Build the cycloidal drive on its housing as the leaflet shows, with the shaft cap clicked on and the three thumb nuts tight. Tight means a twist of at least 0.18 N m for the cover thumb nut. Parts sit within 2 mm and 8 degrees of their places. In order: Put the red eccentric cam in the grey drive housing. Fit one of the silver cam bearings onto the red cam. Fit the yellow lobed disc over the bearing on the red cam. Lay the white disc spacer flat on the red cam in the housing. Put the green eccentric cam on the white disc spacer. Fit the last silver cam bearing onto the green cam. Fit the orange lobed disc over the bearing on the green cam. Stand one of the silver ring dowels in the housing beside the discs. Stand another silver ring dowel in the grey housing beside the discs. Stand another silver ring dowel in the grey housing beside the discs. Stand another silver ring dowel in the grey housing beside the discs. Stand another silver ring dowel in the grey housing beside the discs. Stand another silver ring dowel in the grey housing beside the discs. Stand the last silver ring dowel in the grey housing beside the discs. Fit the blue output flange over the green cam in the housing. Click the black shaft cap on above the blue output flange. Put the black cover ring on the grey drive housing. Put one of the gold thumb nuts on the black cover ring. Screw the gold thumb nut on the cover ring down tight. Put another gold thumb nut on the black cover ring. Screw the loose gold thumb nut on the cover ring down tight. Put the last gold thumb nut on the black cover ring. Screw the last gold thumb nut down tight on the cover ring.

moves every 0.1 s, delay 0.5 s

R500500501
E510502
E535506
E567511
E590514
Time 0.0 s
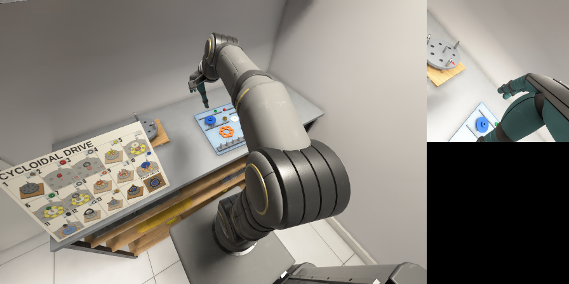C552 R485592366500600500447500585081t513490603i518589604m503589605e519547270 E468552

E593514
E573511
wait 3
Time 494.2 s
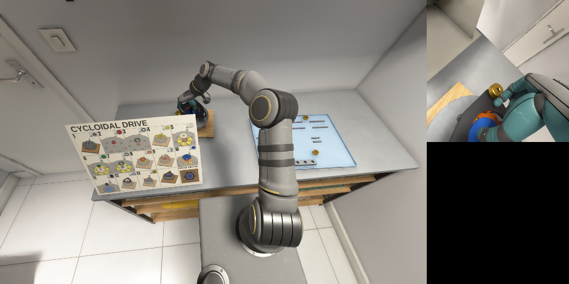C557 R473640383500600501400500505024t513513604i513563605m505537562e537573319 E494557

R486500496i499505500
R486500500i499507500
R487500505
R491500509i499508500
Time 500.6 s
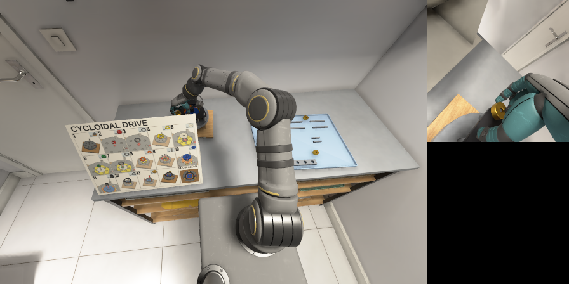C557 R466640378500600501400500505028t513513604i512570606m505537562e534571318 E494557

R506500509i500493499
R507500508i500492499
R508500507500500500500i500491499
R509500506i501490499
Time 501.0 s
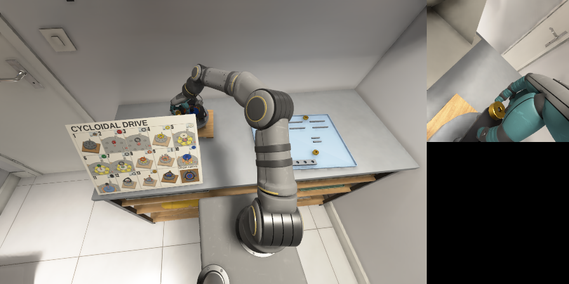C557 R466641380500600500400500504027t513513604i513569606m505537562e534573319 E494557

R509500505i501489499
R510500504
R510499502i502489499
R510499500i502491500
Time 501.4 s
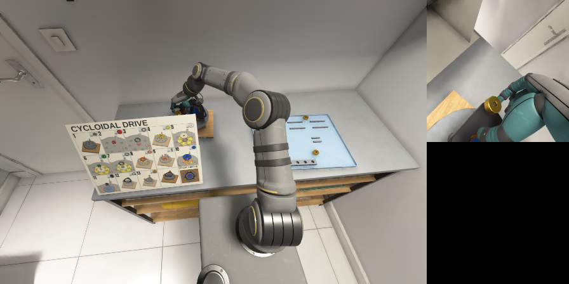C557 R467641382500600500400500505028t513513604i512570605m505537562e533575320 E494557

R510499499
R508499498i501500500
R507500497i500504500
R506500495i500506500
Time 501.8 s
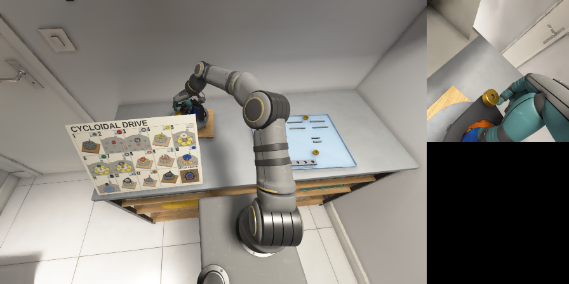C557 R467640383500600500400500504026t513513604i511566605m505537562e532575320 E494557

R506500494i499506500
R504499493i500505501
R502499492i500504501
R501500491
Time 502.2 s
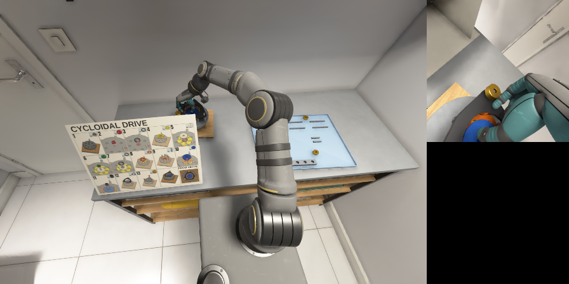C557 R471641384500600500400500505022t513513604i513558605m505537562e535575320 E494557

R499500490
R497500490i501503500
R496500491
R495500492i501505500
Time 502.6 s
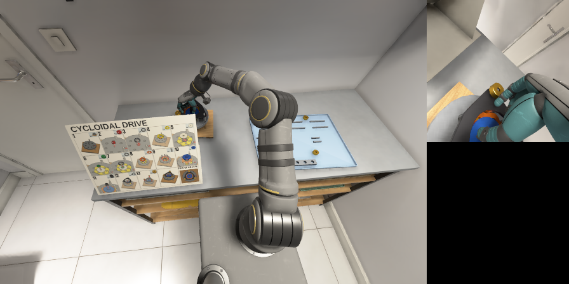C557 R473641383500600500400500505025t513513604i512564605m505537562e537573319 E494557

R494500493
R492500493
R491500494i501508500
R491500496
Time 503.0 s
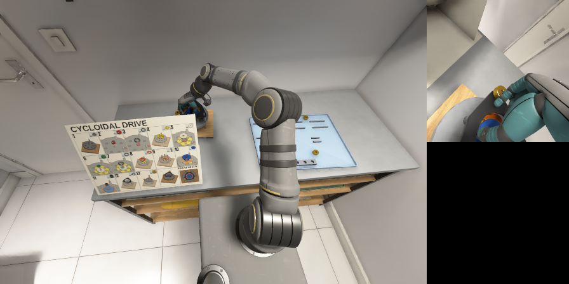C557 R473641380500600500400500505024t513513604i512564605m505537562e538571318 E494557

R491500497i500510501
R491501499i499510501
R491500501i499510500
R492501502i499506500
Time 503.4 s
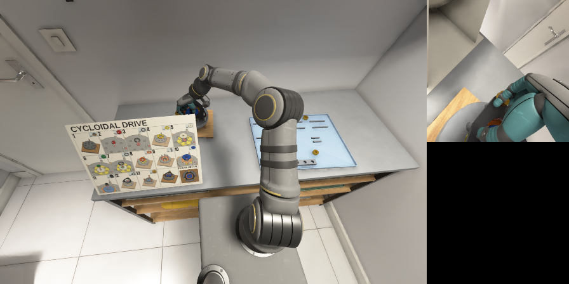C557 R472641378500600500400500505024t513513604i513562605m505537562e537570317 E494557

R492500504i498507500
R494500505i498503500
R495499505i498499500
R497500506i499498500
